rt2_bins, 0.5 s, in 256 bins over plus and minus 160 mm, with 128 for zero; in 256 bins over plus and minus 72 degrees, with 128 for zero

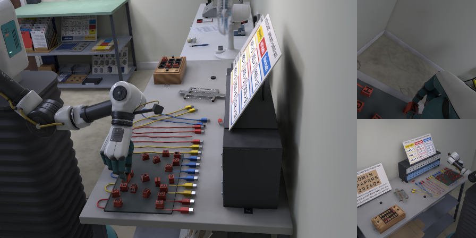R 520 -336 946, 1 0 -100, -13 -99 0, 6, tips 15 32 124, 15 62 126, 7 44 69, -10 40 61, -21 40 55. Base. Camera 815 -1139 1570, -14 87 -48, 99 13 -7

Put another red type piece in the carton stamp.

0 109 135 138 128 128 188 255 128 128 128 128 128 128 128 128 125 128 129 127 128 129 126 128 128 128
